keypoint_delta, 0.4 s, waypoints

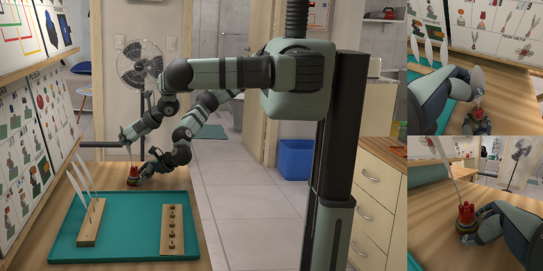R -210 548 1367, -68 70 -19, -26 1 96, 34, tips 12 7 105, 13 70 105, 6 37 53, -8 36 46. L -243 396 1340, -39 67 64, 69 -25 68, 3, tips 12 -32 104, 20 -48 105, 5 -47 104, -8 -37 46. Base. Camera 1364, 1 27 96, 100 -4 0

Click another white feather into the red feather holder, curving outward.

R499500500505500491499500510t501493500i500508500m500499509r500497508 L499499500512499510492506490t500508500i500493501m500493501r500503508 B500500500
